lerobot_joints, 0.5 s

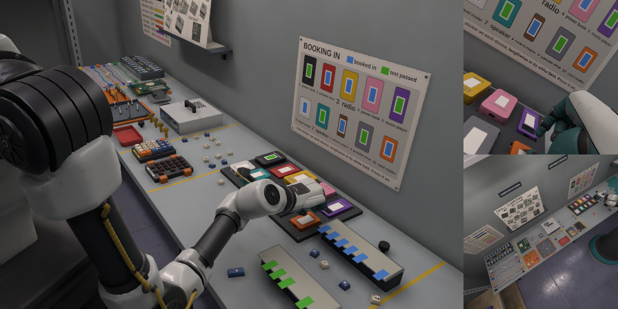R joints 4 9 93 -30 -38 52, 541 -345 60, 48 -12 -87, 74 -47 47, 9, tips 15 30 124, 15 64 126, 6 43 74, -10 40 67, -21 39 59. Torso joints 376. Base. Camera -220 -528 634, 77 41 -49, 47 -88 1
{"j1.pos": 4.0, "j2.pos": 9.0, "j3.pos": 92.5, "j4.pos": -29.8, "j5.pos": -38.2, "j6.pos": 51.7, "grip.pos": 9, "thumb_x.pos": 15.4, "thumb_y.pos": 29.9, "thumb_z.pos": 124.4, "index_x.pos": 15.3, "index_y.pos": 63.8, "index_z.pos": 125.5, "middle_x.pos": 6.1, "middle_y.pos": 43.4, "middle_z.pos": 74.4, "ring_x.pos": -9.8, "ring_y.pos": 40.0, "ring_z.pos": 66.5, "little_x.pos": -20.9, "little_y.pos": 39.4, "little_z.pos": 59.4, "t1.pos": 375.8, "forward.pos": 0.0, "left.pos": 0.0, "turn_left.pos": 0.0}

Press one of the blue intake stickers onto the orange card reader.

{"j1.pos": 13.7, "j2.pos": 12.2, "j3.pos": 93.5, "j4.pos": -4.0, "j5.pos": -66.4, "j6.pos": 36.5, "grip.pos": 9, "thumb_x.pos": 15.3, "thumb_y.pos": 30.0, "thumb_z.pos": 124.4, "index_x.pos": 14.7, "index_y.pos": 63.6, "index_z.pos": 125.7, "middle_x.pos": 6.1, "middle_y.pos": 43.5, "middle_z.pos": 75.1, "ring_x.pos": -9.9, "ring_y.pos": 40.0, "ring_z.pos": 66.7, "little_x.pos": -20.6, "little_y.pos": 39.4, "little_z.pos": 59.4, "t1.pos": 375.8, "forward.pos": 0.1, "left.pos": 0.2, "turn_left.pos": 0.0}
